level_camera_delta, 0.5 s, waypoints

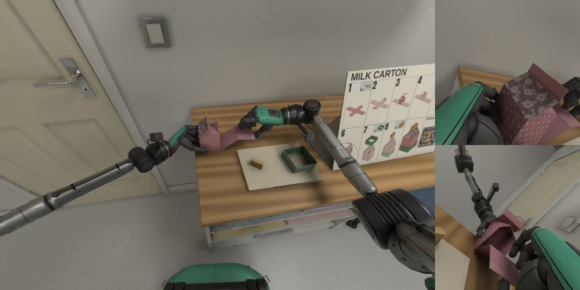R 99 397 417, -64 76 8, -77 -63 -10, 21, tips 16 22 107, 17 71 108, 6 44 74, -10 40 66, -21 39 60. L -43 418 399, 91 40 12, 6 16 -99, 45, tips 14 -7 124, 15 -91 126, 7 -43 70, -10 -41 62, -21 -40 56. Base. Head -2 41. Camera 449, 0 74 67, 100 0 0

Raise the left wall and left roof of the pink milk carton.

R495480499500500498495t501503500i501495499m499500500r500500499l500500499 L500500500500500500498t501499500i500500500m500500501r500500500l500500500 B500500500 E499500
